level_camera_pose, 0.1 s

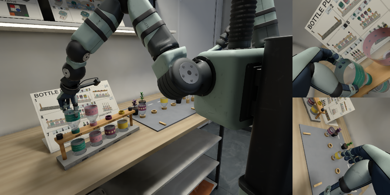R 371 85 902, 0 100 1, -96 -1 28, 81, tips 13 -10 103, 18 89 104, 3 90 105, -11 90 102. L -315 216 570, -1 100 -1, 82 0 -57, 49, tips 12 -8 104, 20 -70 105, 5 -70 105, -8 -35 47. Base. Camera 1218, -2 28 96, 100 5 0
R593521475500600501404499528081t500500500i500500500m500500500r500500500 L421554393499600499582500443049t500500500i500500500m500500500r500500500 B500500500

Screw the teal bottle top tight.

L421554392499600499548500412034t501485498i499509499m500509498r499499499
